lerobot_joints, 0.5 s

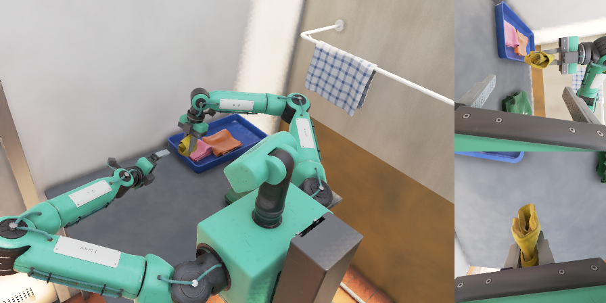R joints 109 41 -98 97 -67 81 -51, 600 -153 221, 0 25 -97, -96 -26 -7, 20. L joints 121 48 -122 125 -18 0 -172, 536 27 260, 34 -89 -31, -25 -40 88, 110. Torso joints 537. Base. Camera -314 552 1100, 55 -57 -61, -66 -74 9
{"right_j1.pos": 109.4, "right_j2.pos": 40.9, "right_j3.pos": -98.0, "right_j4.pos": 96.6, "right_j5.pos": -66.8, "right_j6.pos": 81.1, "right_j7.pos": -50.9, "right_grip.pos": 18, "left_j1.pos": 121.1, "left_j2.pos": 47.9, "left_j3.pos": -122.1, "left_j4.pos": 124.6, "left_j5.pos": -18.1, "left_j6.pos": 0.3, "left_j7.pos": -171.6, "left_grip.pos": 100, "t1.pos": 537.4, "forward.pos": 0.0, "left.pos": 0.0, "turn_left.pos": 0.0}

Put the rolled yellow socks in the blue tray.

{"right_j1.pos": 110.2, "right_j2.pos": 48.6, "right_j3.pos": -100.5, "right_j4.pos": 95.5, "right_j5.pos": -72.2, "right_j6.pos": 80.4, "right_j7.pos": -55.5, "right_grip.pos": 17, "left_j1.pos": 121.4, "left_j2.pos": 51.5, "left_j3.pos": -122.7, "left_j4.pos": 125.8, "left_j5.pos": -18.3, "left_j6.pos": 2.6, "left_j7.pos": -169.0, "left_grip.pos": 100, "t1.pos": 538.0, "forward.pos": 0.1, "left.pos": 0.2, "turn_left.pos": 0.0}
